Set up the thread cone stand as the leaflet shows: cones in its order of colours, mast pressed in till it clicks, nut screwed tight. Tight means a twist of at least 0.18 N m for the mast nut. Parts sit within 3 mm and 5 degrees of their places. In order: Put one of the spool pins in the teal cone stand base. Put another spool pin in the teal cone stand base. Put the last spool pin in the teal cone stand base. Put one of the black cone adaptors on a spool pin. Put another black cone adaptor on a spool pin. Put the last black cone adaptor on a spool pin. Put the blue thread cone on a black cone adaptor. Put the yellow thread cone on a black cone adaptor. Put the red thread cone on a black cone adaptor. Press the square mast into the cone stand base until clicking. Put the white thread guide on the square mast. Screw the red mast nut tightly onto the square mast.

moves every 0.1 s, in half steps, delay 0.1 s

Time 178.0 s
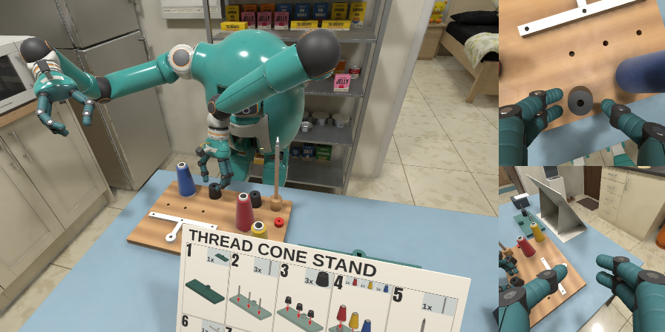C537 R393570391552553433421500439034t500474646i512525647m488525647e359586488 L466636411482596477420500560045t500532646i512470647m488469647e532540396

L500518500
hold
hold
Lt500496500i500504500m500505500
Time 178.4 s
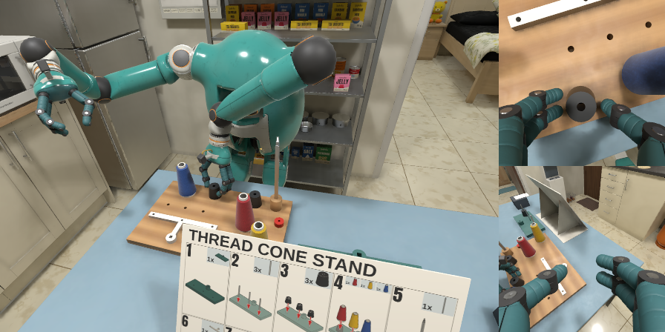C537 R393570391552553433421500438034t500474646i512525647m488525647e359586488 L466639411482596477420500560045t500532646i512470647m488469647e531541395

L500502500t500495500i500505500m500506500
Lt500495500i500505500
Lt500495500i500505500m500506500
Lt500495500i500505500m500506500
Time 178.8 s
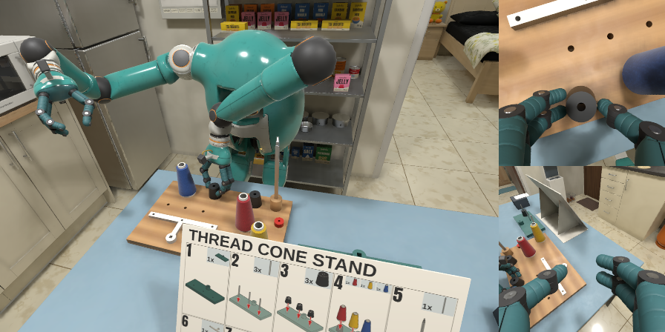C537 R393570391552553433421500438034t500474646i512525647m488525647e359586488 L466640411482596477420500560035t500527645i512474647m488475647e531541395

Lt500495500i500505500m500506500
Lt500500499i500505500m500501500
Lt500497499i500502499m500503499
Lt500494498i500503499m500505498
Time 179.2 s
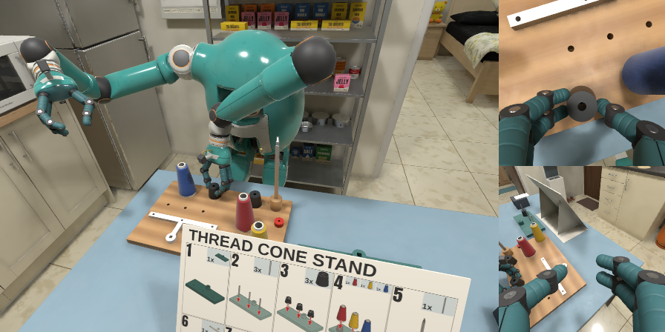C537 R393570391552553433421500438034t500474646i512525647m488525647e359586488 L466640411482596477420500560030t500525646i512478647m488477647e531541395

Lt500490498i500504499m500507498
Lt500492498i500504499m500505498
Lt500493498
Lm500506498
hold
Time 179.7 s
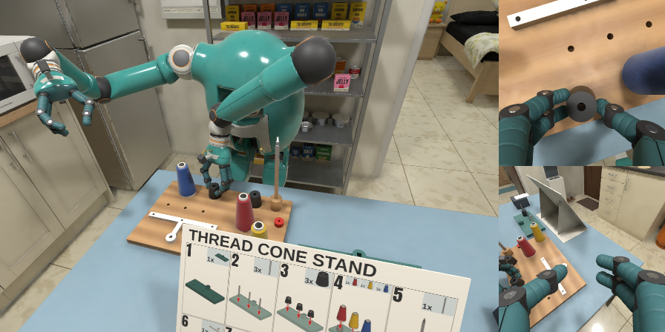C537 R393570391552553433421500438034t500474646i512525647m488525647e359586488 L466640411482596477420500560029t500524645i512478647m488478647e531541395

hold
L508476493500494500500
L520448485500488500500
L531428474500482500500
L540418463500478500500e564444513
